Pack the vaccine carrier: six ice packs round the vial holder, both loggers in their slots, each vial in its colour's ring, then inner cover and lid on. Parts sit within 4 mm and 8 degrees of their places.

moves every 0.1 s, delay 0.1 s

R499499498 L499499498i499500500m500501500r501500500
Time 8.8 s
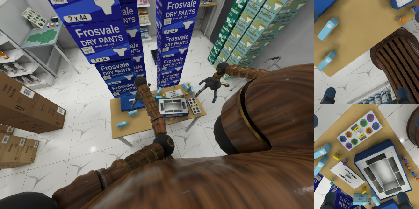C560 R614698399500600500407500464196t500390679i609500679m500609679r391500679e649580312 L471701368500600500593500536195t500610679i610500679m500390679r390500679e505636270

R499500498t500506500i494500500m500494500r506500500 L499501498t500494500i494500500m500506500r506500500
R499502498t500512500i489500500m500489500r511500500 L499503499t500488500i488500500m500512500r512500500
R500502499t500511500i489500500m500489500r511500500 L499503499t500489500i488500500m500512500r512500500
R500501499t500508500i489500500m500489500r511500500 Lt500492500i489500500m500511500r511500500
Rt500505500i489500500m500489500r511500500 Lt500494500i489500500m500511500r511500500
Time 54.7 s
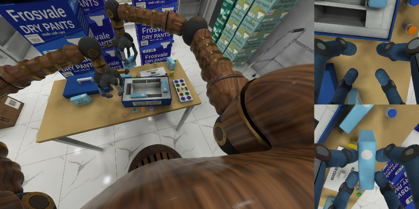C560 R448622415502600502511498599043t500469678i532500678m501531678r469500679e544558377 L427632352501600500583500444054t500537678i537500679m500464679r463500679e346569285

R520491467500519498500e521497501 L448498498500495501500e480498469
R520494465500520498500e520500500 L448498499500495501500e482499469
R519495465499520499500e519500500 L449498499500496500500e485501471
R519496466499519499500e518501499 L449498499500496500500e487500472
R519497468500518499500e517500499 L449498499500495501500
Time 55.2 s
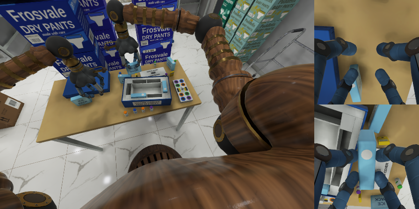C560 R457619398505600502544496590043t500469678i532500678m501531678r469500679e555557377 L400632351501600500587499450054t500537678i537500679m500464679r463500679e338569270

R517499472500516499500 L449499499500495501500
R514501477499514499500 L450499499500495501500
R510504483499510499500 L453501499500496501500e494498483
R506506490499506499500 L458502499500496501500
R503504495 L469503499500497501500
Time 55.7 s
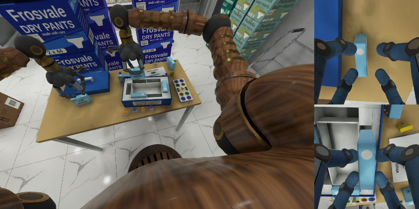C560 R465620386507600501565495576043t500469678i532500678m501531678r469500679e564556377 L372631351501600500591499458054t500537678i537500679m500464679r463500679e332568256

R501501498499501500500i491498496m498491496 L481505499500498501500
L492505499
L499502499
hold
hold
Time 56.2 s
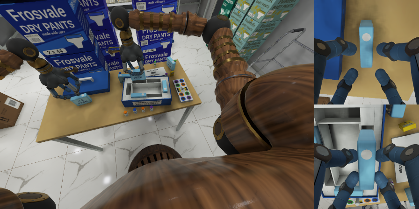C560 R465621385507600500566495575043t500469678i532500678m501531678r469500679e564557377 L364634351500600500592500461054t500537678i537500679m500464679r463500679e331569252

hold
R502499500
L502498500
L503498500
Rm497491496r510503495
hold
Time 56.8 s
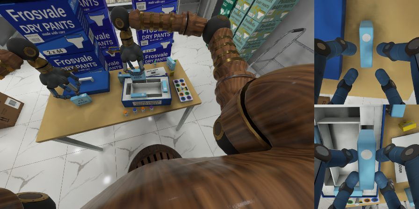C560 R465621386507600500566495575043t500469678i532500678m501531678r469500679e564558377 L365633351500600500592500461054t500537678i537500679m500464679r463500679e331569252

hold
R502506499 L501508499t500503501i503500500m500497500r498500500
R502512500501499499500 L501518500
R501512500 L501523500t500502500e502511503
R500509499500500500500 L501523500
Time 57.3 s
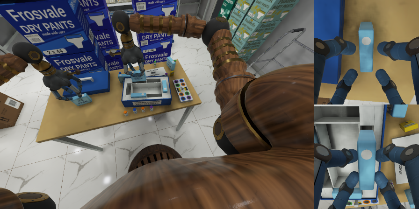C560 R465625386508600501566494575043t500469678i532500678m501531678r469500678e564559377 L365639351500600500592500461058t500539679i539500679m500461679r462500679e331572252

R500508499 L501519499
R499506499 L501514499
R500505499 L502507499
R502507499500500501500e501503500
R504510499500500503500 L501498499
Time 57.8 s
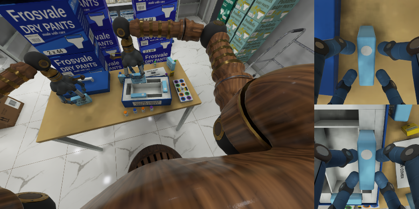C560 R464630386508600500566495575043t500469678i532500678m501531678r469500678e563562377 L365648351500600500592500461059t500539679i539500679m500461679r461500679e332577252

R505512500500500505500
R506515500500500505500
R505517499500500504500
R503516499
R501512500
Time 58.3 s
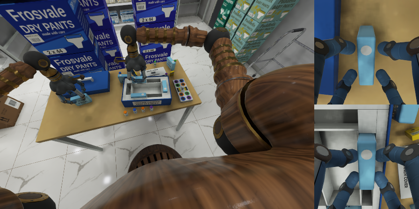C560 R466638386501600500566499575043t500469678i532500678m501531678r469500678e569568376 L365647351500600500592500461059t500539679i539500679m500461679r461500679e332576252

R501509499
R501506499
hold
hold
R501500500t500505498i494499498m498494498r507502498 Lt500498500i496500500m500503500r502500500
Rt500502499i498499499m499498499r502501499 Lt500496500i494500500m500505500r505500500
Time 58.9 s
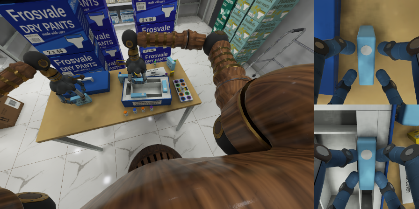C560 R466642386501600500566499575043t500469678i532500678m501531678r469500678e570571376 L365647351500600500592500461059t500539679i539500679m500461679r461500679e332576252

Rt500499500i501500500m500501500r499500500 Lt500496500m500505500
Rt500499500i501500500m500501500 Lt500496500i494500500m500506500r505500500
Rt500498500i502500500m500502500r499501500 Lt500496500i494500500m500506500r505500500
Rt500498500i503500500m500503500r498501500 Lt500496500i494500499m500506499r505500500
Rt500498499m500503500r498501499 Lt500499500i497500499m500503499r502500499
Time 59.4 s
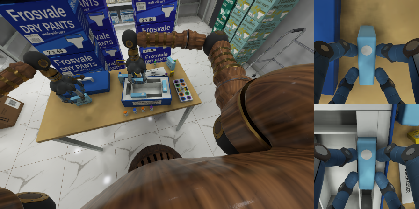C560 R466642386501600500566499575047t500466679i533500678m501532678r467499679e569571376 L365647351500600500592500461047t500534679i532500680m500467680r467500679e332576252

Ri503499500m500503500r498501499 Lt500497498i493500497m500506497r506500497
Rt500499500 Lt500494497i489500495m500511495r510500495
Lt500493497i488500494r511500495
R502498499i502500501e499498500 L501497500i489501495
R502492499m500501501e497492501 L501488500
